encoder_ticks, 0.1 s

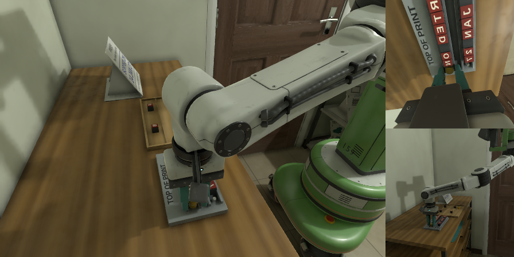R joints -68 72 94 51 -78 -76 100, 811 364 39, 0 0 -100, -100 -8 0, 27. Torso joints 533. Base. Camera 863 634 412, -15 -79 -59, -98 18 0
1278,2862,3118,2626,1163,1188,3190,27,533,0,0,2048

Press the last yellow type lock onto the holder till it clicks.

1276,2865,3116,2630,1162,1184,3188,27,533,0,0,2048
